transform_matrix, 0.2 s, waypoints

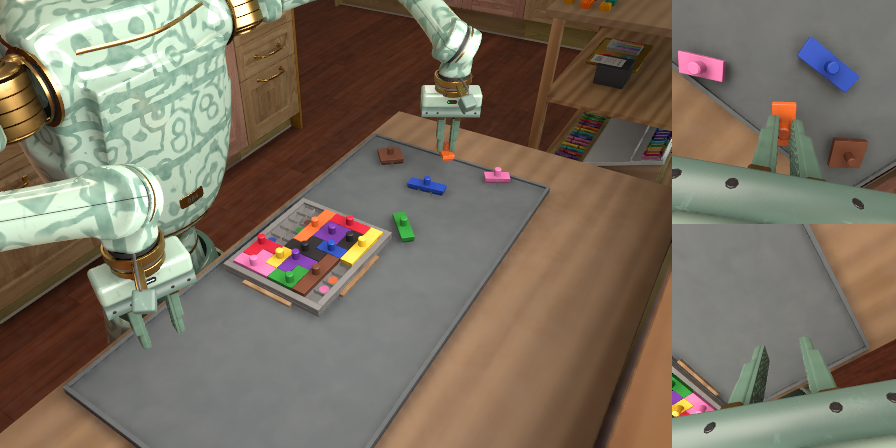R 434 -301 917, 0 0 -100, -35 -94 0, 34. L 504 380 874, 0 -1 -100, -85 -52 1, 13. Base. Camera 929 -578 1491, -47 63 -62, 82 57 -3
right matrix: 0.936 -0.352 -0.003 0.434 -0.352 -0.936 0.002 -0.301 -0.003 -0.001 -1.000 0.917; gripper: 0.034
left matrix: 0.525 -0.851 -0.002 0.504 -0.851 -0.525 -0.006 0.380 0.004 0.005 -1.000 0.874; gripper: 0.013
base: 0.000 0.000 0.000

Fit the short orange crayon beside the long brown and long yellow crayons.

right matrix: 0.936 -0.352 -0.004 0.434 -0.352 -0.936 0.002 -0.302 -0.004 -0.001 -1.000 0.917
left matrix: 0.441 -0.898 -0.015 0.505 -0.898 -0.441 -0.002 0.331 -0.005 0.014 -1.000 0.890; gripper: 0.010
